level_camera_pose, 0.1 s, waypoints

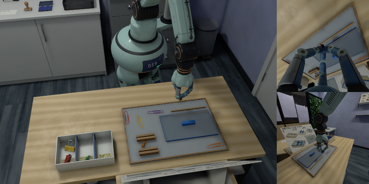R 184 882 839, 0 100 0, 54 0 -84, 2, tips 0 -9 145, 7 4 144, -8 4 145. Base. Camera 982, 0 72 70, 100 1 0
R546720460500600500554500416002t500500500i500500500m500500500 B500500500

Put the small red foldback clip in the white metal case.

R529720450500600500553500415000t500503499i495496497m505499498
